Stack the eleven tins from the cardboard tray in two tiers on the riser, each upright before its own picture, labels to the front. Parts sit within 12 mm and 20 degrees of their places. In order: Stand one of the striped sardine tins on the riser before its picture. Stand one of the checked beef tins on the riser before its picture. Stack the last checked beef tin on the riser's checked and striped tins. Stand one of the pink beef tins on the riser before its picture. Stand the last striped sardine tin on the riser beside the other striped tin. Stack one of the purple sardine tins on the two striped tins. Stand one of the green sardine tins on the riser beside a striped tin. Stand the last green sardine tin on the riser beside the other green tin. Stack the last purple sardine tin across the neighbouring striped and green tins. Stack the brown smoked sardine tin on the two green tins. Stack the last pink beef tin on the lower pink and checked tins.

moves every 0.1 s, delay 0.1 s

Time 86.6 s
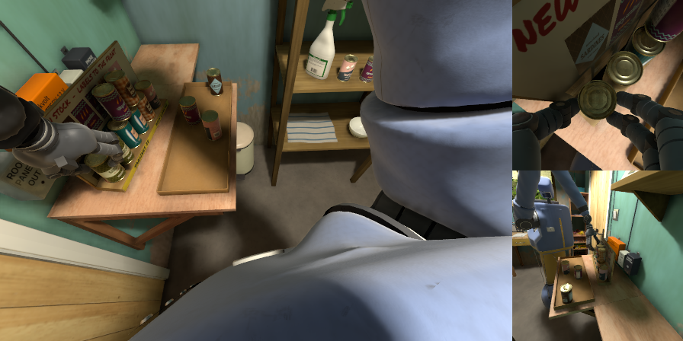C557 R402597319477591536582498558040t500465676i515533678m485523678e487437321

Rt500505499i500496499m500497499
Rt500499500i500501500m500501500
Rt500498500i500502500m500502500
Rt500496500i500503500m500503500
R499500499t500496500i500503500m500504500
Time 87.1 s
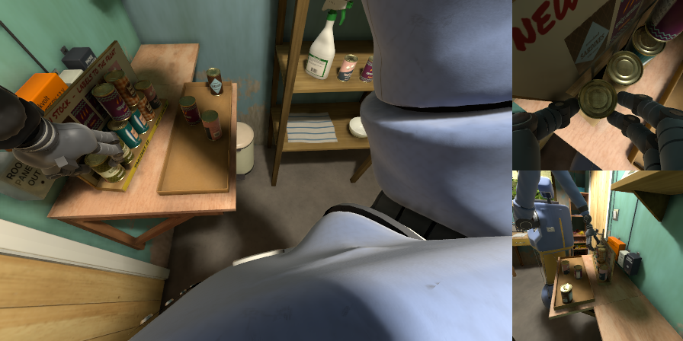C557 R403597319477591536582498558044t500464676i515535678m485525678e487437321

Ri500503500m500504500
Rt500501500i500501500m500502500
Rt500501500i500499500m500507500
Ri500499500m500508500
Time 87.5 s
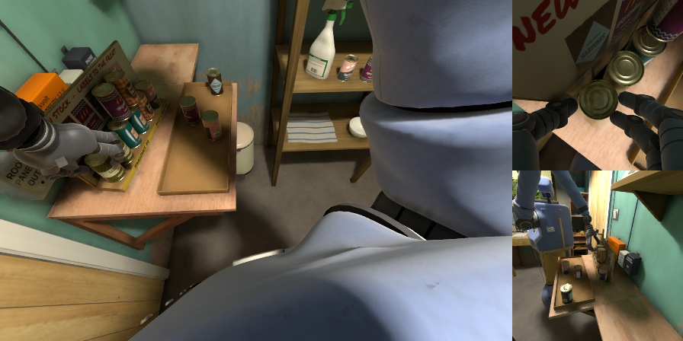C557 R402597319477591536582498558050t500461676i515538678m485529678e487437321

hold
Rm500504500
hold
R500498498
R501490497
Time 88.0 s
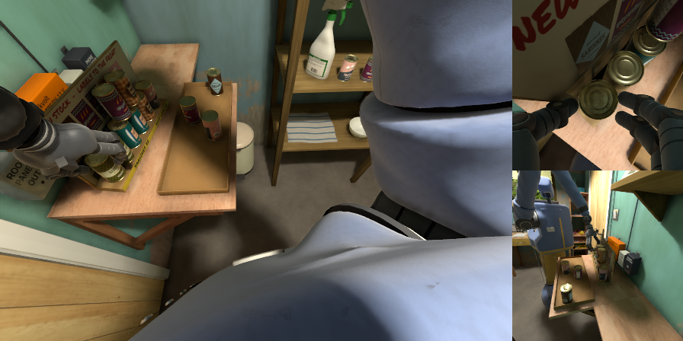C557 R402597319477591536582498558053t500461676i515538678m485537678e487437321

R504481496500501500500e515490496
R509474498500504500500e521486494
R516472503500508500500e524485494
R525480514500518501500e520489498
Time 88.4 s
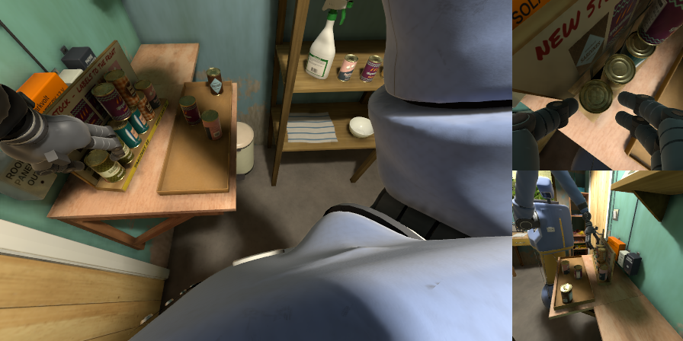C557 R404590319478591536583498556054t500461676i515538678m485537678e493432318

R533490526500527501500e513495502
R534497533500533500500e506500505
R532500537501536500500e500504507
R528502539501539500500e494508511
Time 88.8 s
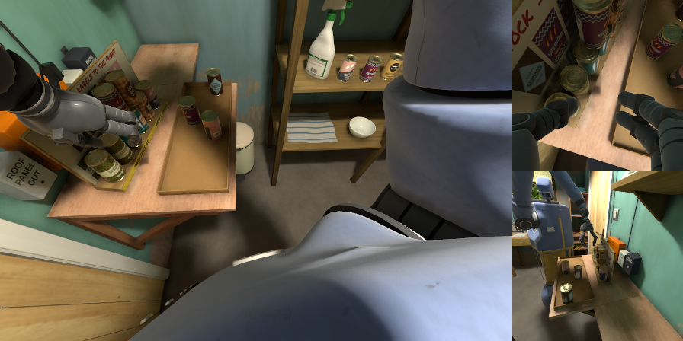C557 R418584330491591541598500521054t500462676i515538678m485537678e500429319

R525502541501541500500e491511515
R522503542501541499500e489514518
R519503542501541499500e489518522
R516503543501541499500e489521526
